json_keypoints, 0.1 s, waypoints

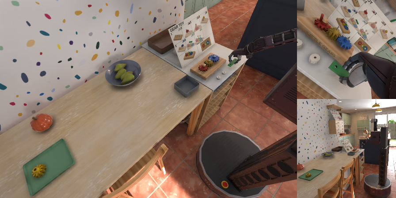R 458 -293 51, 1 0 -100, 99 13 1, 20, tips 13 23 104, 20 55 105, 6 55 105, -8 34 48, -18 34 43. Base. Camera 54 605 809, 54 -25 -81, -55 -83 -11
{"arm": {"points": [457.4, -294.0, 170.5, 438.6, -296.0, 50.3, 478.1, -290.8, 50.7], "thumb": [13.0, 22.6, 104.2], "index": [20.5, 54.9, 105.3], "middle": [5.7, 55.1, 104.8], "ring": [-8.1, 34.4, 47.8], "little": [-18.0, 33.8, 43.3]}, "base": [0.0, 0.0, 0.000]}

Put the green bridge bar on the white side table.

{"arm": {"points": [456.7, -294.5, 153.3, 444.4, -295.9, 33.3, 469.5, -292.6, 33.3], "thumb": [13.8, 32.8, 101.7], "index": [19.2, 49.9, 103.9], "middle": [5.4, 50.1, 103.0], "ring": [-8.2, 34.6, 47.5], "little": [-17.7, 33.8, 43.3]}, "base": [-0.1, -0.1, 0.000]}
